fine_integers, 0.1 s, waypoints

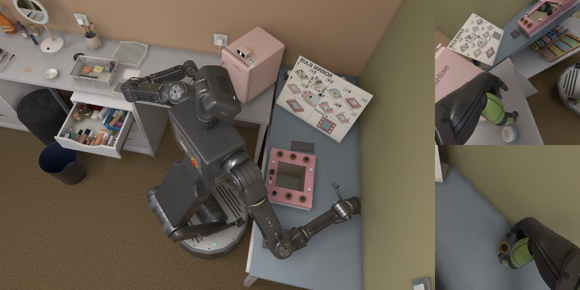R 471 -462 51, 11 24 -97, 94 -34 2, 26, tips 15 19 124, 15 75 125, 6 44 74, -10 40 66, -21 39 60. L 254 339 138, -1 0 -100, -78 63 0, 37, tips 15 -12 124, 15 -82 125, 6 -44 74, -9 -41 66, -21 -39 60. Base. Camera -281 -530 1441, 27 41 -87, 84 -55 0
47073,-46158,5100,-24411,-17264,-3428,2568,1499,1867,12429,1534,7516,12531,608,4356,7445,-988,4038,6608,-2142,3902,5991,25369,33870,13753,13489,-28310,-8,3654,1500,-1158,12416,1471,-8234,12498,615,-4390,7405,-950,-4050,6615,-2108,-3861,5951,0,0,0

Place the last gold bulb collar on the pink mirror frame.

47165,-46608,4123,-24480,-17226,-3406,2533,1519,1883,12437,1531,7520,12528,604,4357,7456,-973,4051,6657,-2095,3831,5958,25353,33925,13735,13531,-28277,-9,3726,1578,-1144,12439,1467,-8239,12495,612,-4398,7405,-952,-4057,6623,-2087,-3854,5948,3,12,3
